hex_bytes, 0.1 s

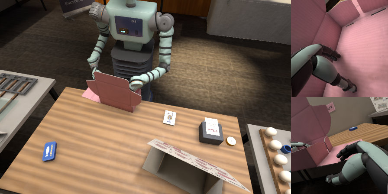R -323 884 891, 81 32 -49, -48 -13 -87, 49, tips 13 9 104, 18 70 105, 3 72 105. L -125 895 663, -1 100 -1, 89 1 45, 73, tips 13 3 105, 18 -82 105, 3 -83 105. Base. Camera 1689, 3 78 62, 100 -4 0

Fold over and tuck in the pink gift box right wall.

7407D87B17C47D276E79F8008008008008008008008008008008008008008008001AF800800800800800800800800800800800800
